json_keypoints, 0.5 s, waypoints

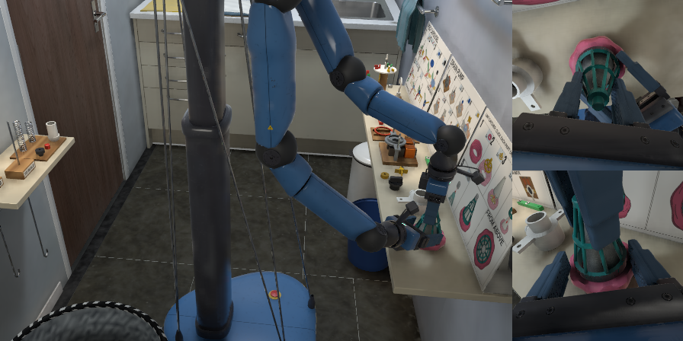R 488 -115 841, 72 62 -32, 65 -76 0, 80. L 499 -106 887, 1 -1 -100, -32 -95 0, 41. Base. Camera 147 -1222 1689, -9 84 -53, 99 12 2
{"right": {"points": [401.8, -188.4, 878.6, 455.7, -76.4, 840.5, 520.9, -152.7, 840.6]}, "left": {"points": [497.9, -105.4, 1007.1, 489.2, -135.1, 887.2, 508.9, -77.3, 887.0]}, "base": [0.0, 0.0, 0.000]}

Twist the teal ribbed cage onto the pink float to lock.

{"right": {"points": [402.1, -187.6, 886.1, 455.2, -76.3, 844.8, 520.4, -152.6, 844.9]}, "left": {"points": [497.6, -105.2, 1003.9, 483.4, -146.1, 883.6, 512.7, -63.0, 884.2]}, "base": [0.0, 0.1, 0.000]}
